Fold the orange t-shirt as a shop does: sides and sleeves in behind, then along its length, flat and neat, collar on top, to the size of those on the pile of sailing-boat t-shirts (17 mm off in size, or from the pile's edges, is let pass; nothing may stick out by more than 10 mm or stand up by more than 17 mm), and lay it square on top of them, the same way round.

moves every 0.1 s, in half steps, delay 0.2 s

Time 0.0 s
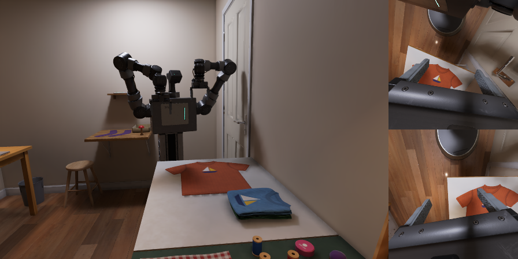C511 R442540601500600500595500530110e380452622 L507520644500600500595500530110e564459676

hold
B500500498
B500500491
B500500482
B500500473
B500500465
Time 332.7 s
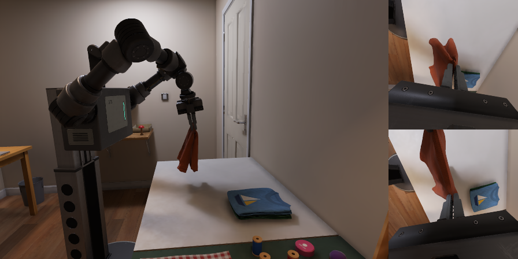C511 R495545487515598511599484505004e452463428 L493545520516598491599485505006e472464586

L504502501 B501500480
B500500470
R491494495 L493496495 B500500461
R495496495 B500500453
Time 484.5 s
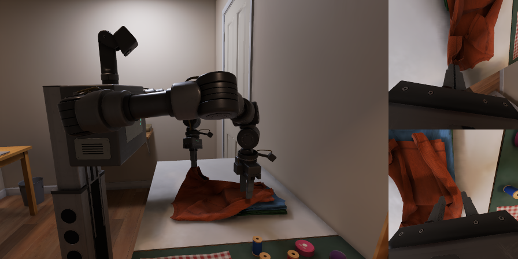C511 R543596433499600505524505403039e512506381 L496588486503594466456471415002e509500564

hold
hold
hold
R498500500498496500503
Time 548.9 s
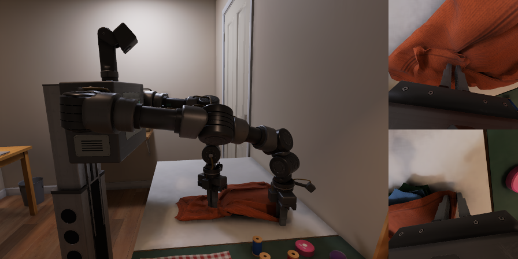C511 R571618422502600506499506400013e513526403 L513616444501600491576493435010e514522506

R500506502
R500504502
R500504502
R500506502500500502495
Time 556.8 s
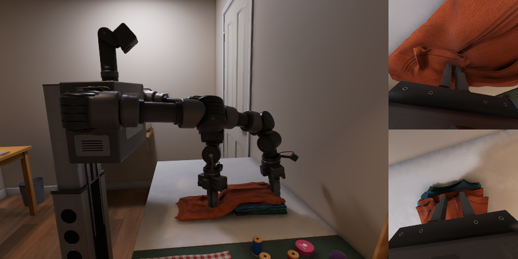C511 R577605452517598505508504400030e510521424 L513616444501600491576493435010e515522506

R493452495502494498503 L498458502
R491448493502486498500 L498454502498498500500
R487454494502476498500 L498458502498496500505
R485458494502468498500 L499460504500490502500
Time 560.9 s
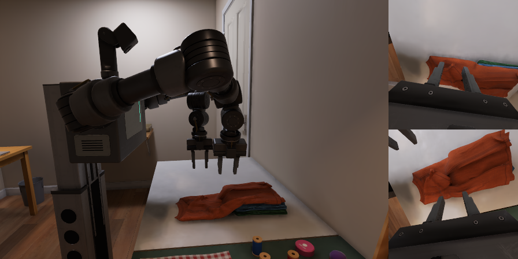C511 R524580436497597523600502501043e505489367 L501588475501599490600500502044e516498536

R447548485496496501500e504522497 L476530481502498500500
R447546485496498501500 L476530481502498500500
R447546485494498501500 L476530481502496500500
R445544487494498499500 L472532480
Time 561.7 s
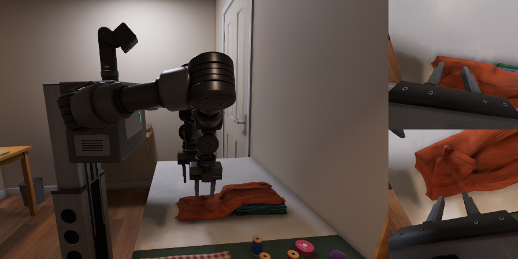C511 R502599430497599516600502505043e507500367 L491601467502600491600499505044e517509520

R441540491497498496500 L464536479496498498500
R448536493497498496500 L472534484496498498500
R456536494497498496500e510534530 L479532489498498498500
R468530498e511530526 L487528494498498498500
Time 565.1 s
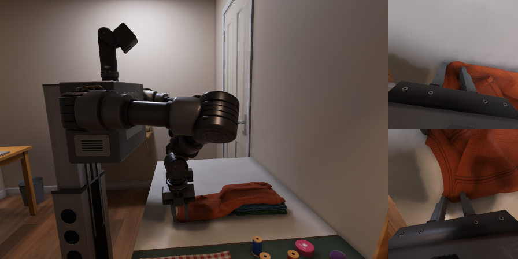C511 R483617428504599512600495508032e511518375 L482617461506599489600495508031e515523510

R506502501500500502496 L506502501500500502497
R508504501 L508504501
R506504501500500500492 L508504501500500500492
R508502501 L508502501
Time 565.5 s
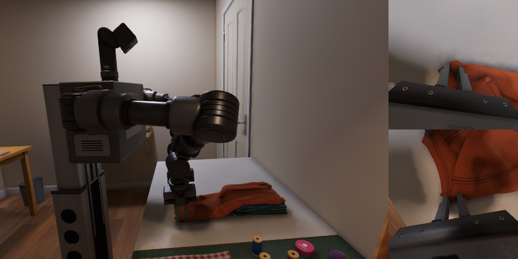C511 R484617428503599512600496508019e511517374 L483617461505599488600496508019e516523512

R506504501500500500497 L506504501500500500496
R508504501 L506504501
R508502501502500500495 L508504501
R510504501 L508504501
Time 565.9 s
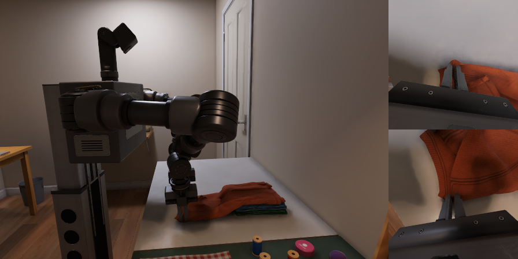C511 R485617428504599512600495507007e511517374 L484617461505599488600495508007e516523512

R508504501 L508504501
L506502501
R504502501
L502504498500500500495
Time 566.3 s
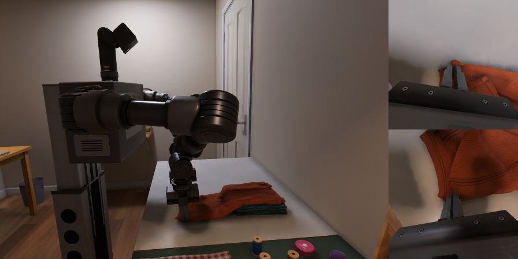C511 R487617428504599513600496507002e510517372 L485617462505599488600496508007e516523513

R502504500 L502504498
hold
hold
hold
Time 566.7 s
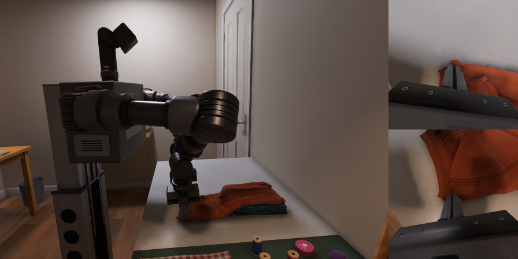C511 R487617428504599513600495507002e510517372 L486617462505599489600495508002e516523513

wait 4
R502498500 L502500500
R504494501 L502494500
R506490501 L504490501
R506486501 L504486501
R506486501 L506486501
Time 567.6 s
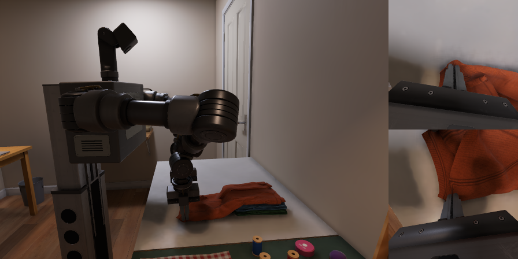C511 R487616428504599513600496507002e510516372 L486616462505599488600496508002e516522513

R506488501 L506488501
hold
L502498500
hold
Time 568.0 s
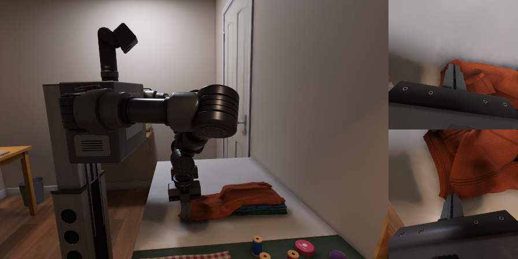C511 R489614428504599513600495507002e510513372 L487613462505599488600496508002e516520514

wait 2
R502494500500500502500 L502496500500500502500
R506490501499500504500 L506492501499500504500
R510486501497500506500 L510486501499500506500
R512484502497500508500 L512484502499500508500
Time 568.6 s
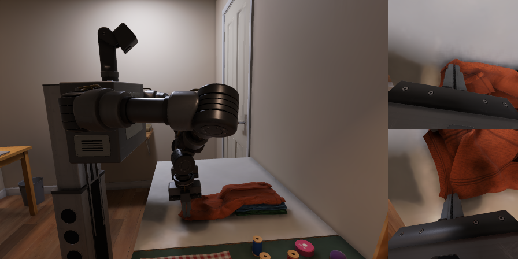C511 R489613428503599513600496507002e510512371 L487613462504599488600496508002e517519515

R518478502499498510500 L516480502499500510500
R522476503500498512500 L520480503498500512500
R526478503498500514500 L524480503498500512500
R528482504498500512500 L526482503500500512500
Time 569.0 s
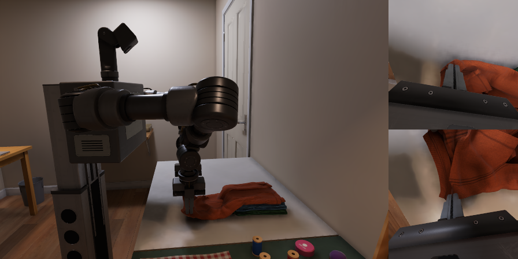C511 R492609428497599511600502508002e509508370 L490609462498599488600503508002e517517521

R530486504499500510500 L528484504499500510500
R530488504499500510500 L530486504499500510500
R534488504499500508500 L532490504499502510500
R536490505499498508500 L535490506499502508500
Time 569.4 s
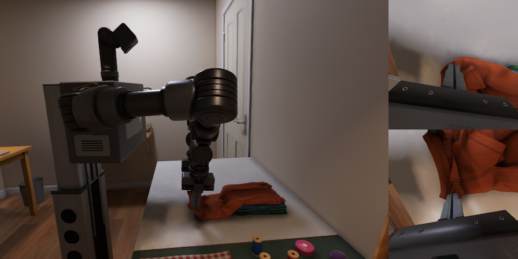C511 R498606429488599511599511508002e509505369 L496606463491599487599511508002e518514527

R536492505499498508500 L535490506499500508500
R536492505499500508500 L533490506499500508500
R536490505499500508500e504488519 L533490506499500508500
R535488506499500506500 L534488504501500506500
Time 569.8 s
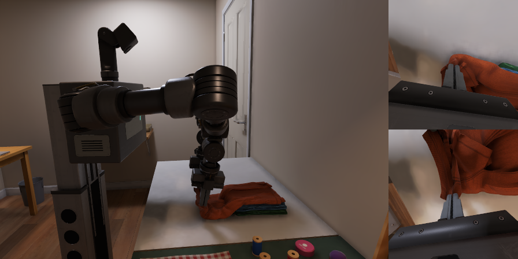C511 R505603430482598510598517509002e509503371 L503603464484598486598517507002e518513530

R535488506499500506500 L534488504501500506500
R533488506 L531490506
R534488504499500504500 L533488506499500504500e501484504
R533488506 L531488506e500482500
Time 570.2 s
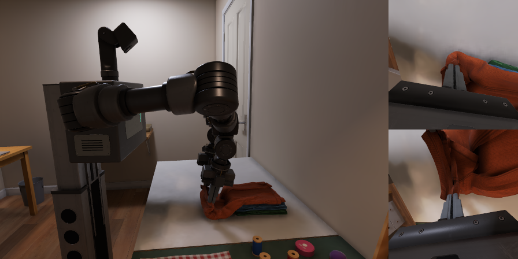C511 R512601431477597509597522509002e510501375 L510601465479597487597522507002e518511531

R530490506499500504500 L528488505500500502500
R522490505 L522492505500500502500
R516494502 L518494504500500502500
R512496502 L512496502500500502500
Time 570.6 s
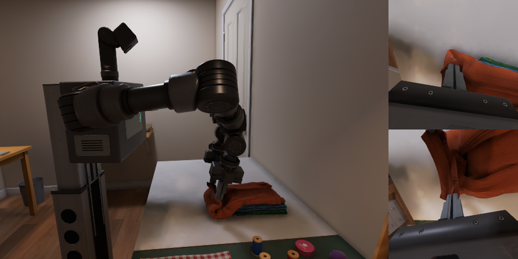C511 R519599432475596509597524509002e511500378 L516599466477596486597524507002e517509531

R506498501500498502500 L506496501
hold
R500500500500500500500
hold
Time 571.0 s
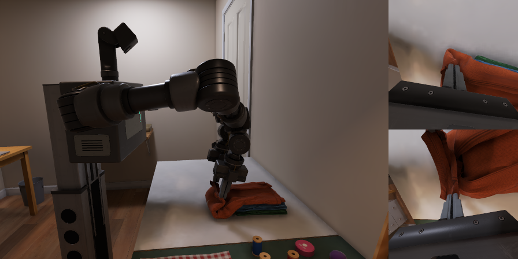C511 R521598433474596509596525509002e511499380 L518598466476596486597525507002e517508531

hold
hold
hold
hold
hold
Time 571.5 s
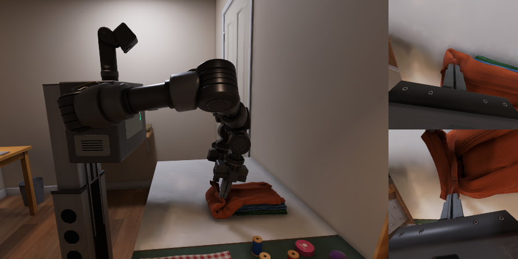C511 R521598433474596509596525509002e511499379 L518598466476596486597525507002e517508531

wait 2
B503500500
B512500500
B524500500
B529500500
B522500500
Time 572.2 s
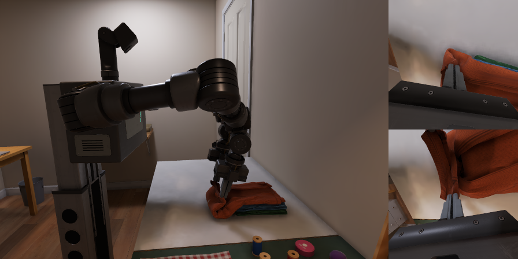C511 R523597433475596509597524509002e516499379 L521597466477596486597524507002e522508531

hold
hold
L482492500
hold
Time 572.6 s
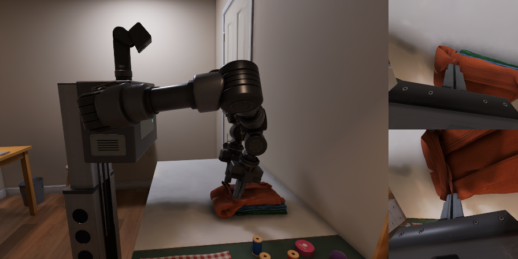C511 R534599432473596509596526509002e522499379 L531599466475596486596526507002e528508531

hold
hold
hold
hold
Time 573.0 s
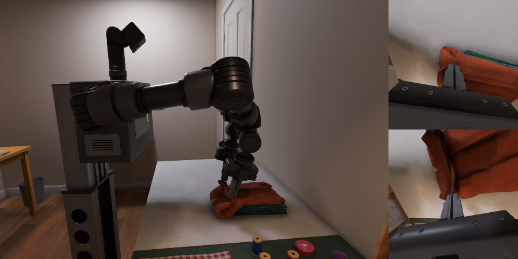C511 R531598432475596509597524509002e521499379 L528598466477596486597524507002e528508531

hold
hold
hold
R508498501 L508498501
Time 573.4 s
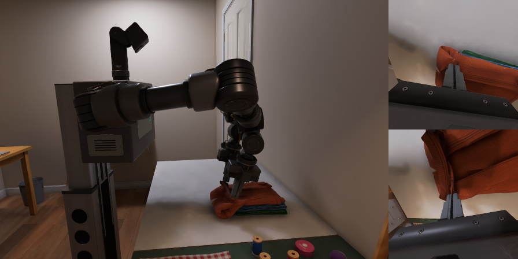C511 R531598432475596509597525509002e521499379 L528598466477596486597524507002e528508531

R512492502 L512492503
R518486504 L518486504
R524482505500500502500 L524482505500500502500
R530482506 L530482506
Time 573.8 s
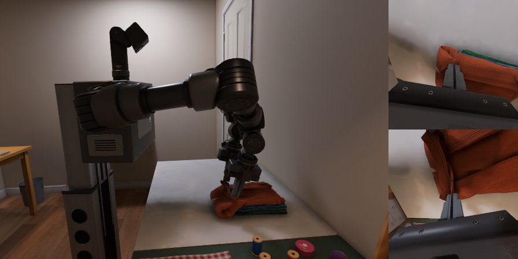C511 R533597433474596509596525509002e522499380 L530597466476596486597525507002e528507531

R535482506 L533484508
R535486506 L533486508500502500500
R536488505500500500500 L533488506
R536494505 L535492506
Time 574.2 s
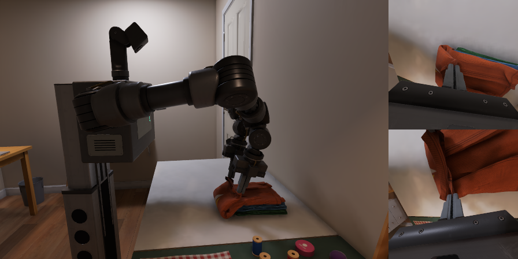C511 R540593434473596509596526509002e522497385 L536593468475596486596526507002e528505529

R538496505 L536498505
R538500505 L538500505
R538502505500500498500 L538502505
R538504505 L537502507
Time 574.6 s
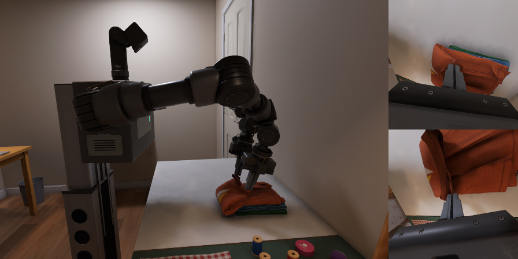C511 R547592435473596509596526509002e523497391 L544592468475596486596526506002e528504526

R538504505500500498500 L536504505500500498500
R536504505500500498500 L534506504
R534506504 L532508502500500498500
R526506503500500498500 L526508503
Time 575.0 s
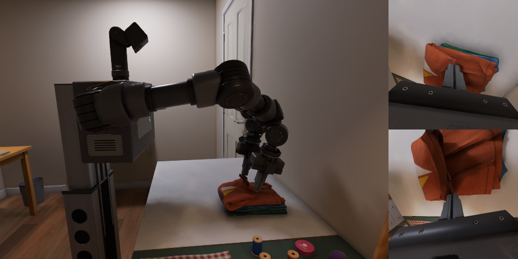C511 R555593436474596510596525509002e523499398 L552593470476596486597525506002e527504521

R518506502 L518506502
L508502501
hold
L500498500
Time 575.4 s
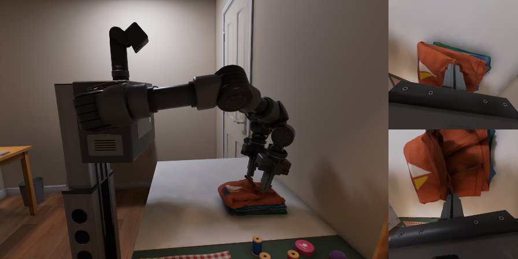C511 R560594436475596510597525509002e524501402 L556594470476596486597525506002e527506518

hold
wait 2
R506500501 L506500501
R512500500 L512500502500500498500
R520504501500500498500 L518504502
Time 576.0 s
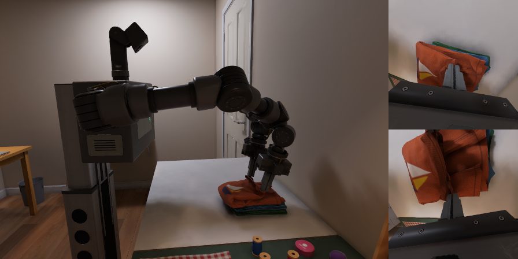C511 R560594436475596510597524509002e524501403 L557594470476596486597525506002e527506518

R524506501501500496500 L524506503502500496500
R528508502499500496500 L528506502502500496500
R528508502499500496500 L528506502501498496500
R528508502501500496500 L526508501501498496500
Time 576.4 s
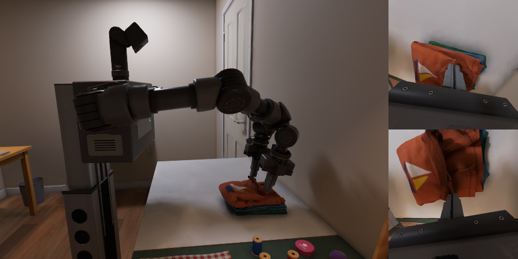C511 R564595436476597510597523509002e524504407 L561595470478597487597523506002e527507513

R526510501501502494500 L526510503501500494500
R526512503 L526512501501500494500
R526514501501500494500 L524514503501500494500
R524514503 L524516503501500496500
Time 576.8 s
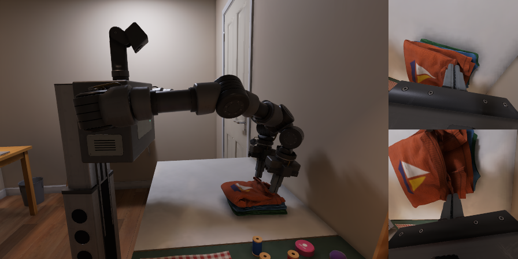C511 R570597437479597510598520508002e523508412 L566597471481597487598520507002e526509509

R522516503499500494500 L522516503501500496500
R516514502 L516514500501500496500
R512510500501500496500 L512510502501500496500
L506506501
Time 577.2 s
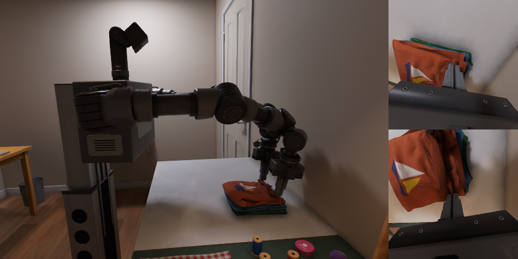C511 R575600437482598510598517508002e523513416 L571600471484598487598517507002e525513505

hold
hold
hold
hold
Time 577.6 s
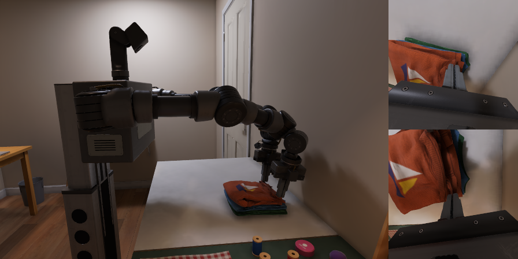C511 R576601437483598511598516509002e523514416 L572601471485598487599516507002e525514505

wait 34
R502500500500500500510 L500500500500500500510
R504500501500500500526 L502500500500500500526
R502498500 L502498500
R502494500500500500540e499506508 L502494500500500500538
R500492500 L500490500
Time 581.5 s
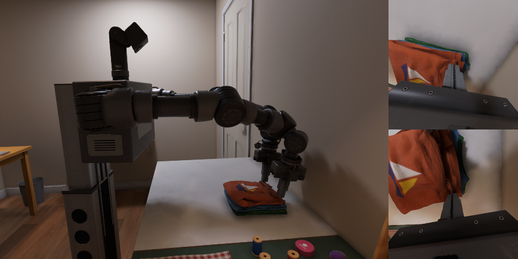C511 R576601437483598511598516509014e523514417 L572601471485598487599516507016e525514504

R498492500500500500529 L498490500500500500527
R496490499 L496490499
R496492499500500500512 L496492499500500500512
R496494499 L496494499
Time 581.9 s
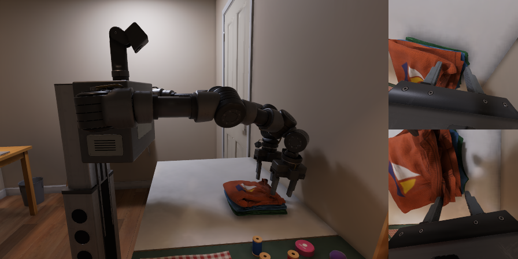C511 R576599437483598511598516509064e523514417 L572599471485598487599516507064e525512505

R496496499
hold
L498500500
hold
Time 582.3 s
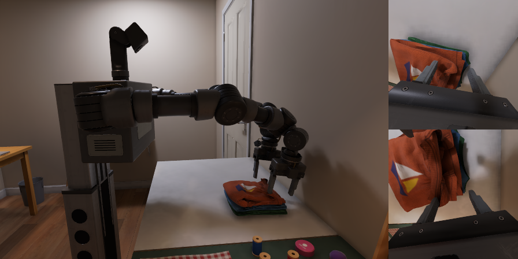C511 R575598437483598511598516508072e523512416 L572598471485598487599516507072e525511506

hold
hold
R496498499500500498497 L498496500500500498497
R492494499501502494492 L494494497499500494500
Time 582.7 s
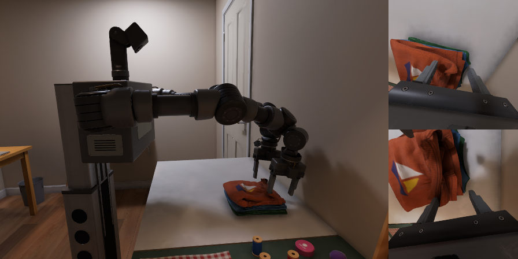C511 R575598437483598511598516509072e523512416 L572598471485598487599516507072e525511506

R484492496503502490500 L493490495499498490500
R480484497504500486495 L489486493498498486490
R478480497504500484500e504472408 L487486490498500484500
R478484499504500482494 L487488490498500482494
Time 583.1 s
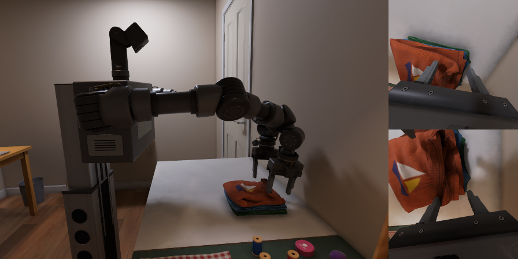C511 R573597437490599512599509508060e524506404 L570597470492599486599509508059e527508514

R474492499504502482500 L485492490498498482500
R472496498504502482494 L485494490500498484494
R468498496502502484500 L483496492500498484500
R464500497502500484495 L483498492500500482495
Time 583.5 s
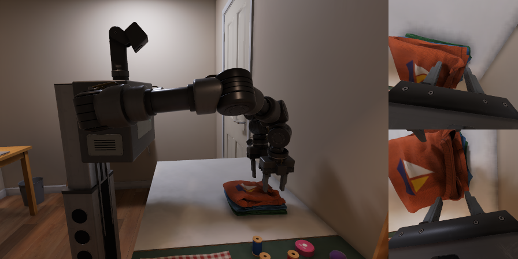C511 R568594437503599515600496507048e523503387 L567595468505599486600497508047e528505523

R464500497502500484500 L483498494502500484500
R464500499502502484500 L483498492502498484500
R470500498502502488500 L485498494502498488500
R478500499501500492500 L488500497499500492500
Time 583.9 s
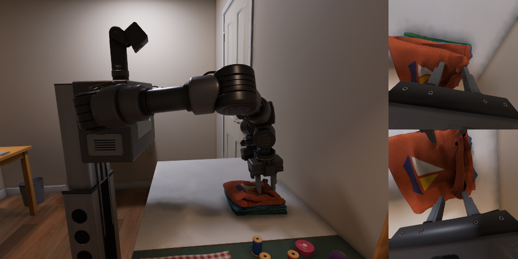C511 R561594436515598516599484506043e521502377 L564594467517598487598484509042e528504527

R488500500501500496500 L494500499
R496500499500500498497 L498502500500500498497
L500500500
hold
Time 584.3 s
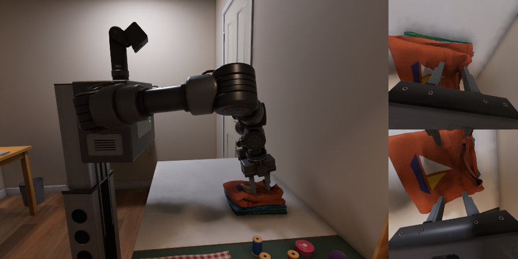C511 R558594436519597516598480506043e521502374 L562594466521597487598480509042e528504528

R498500500
hold
hold
hold
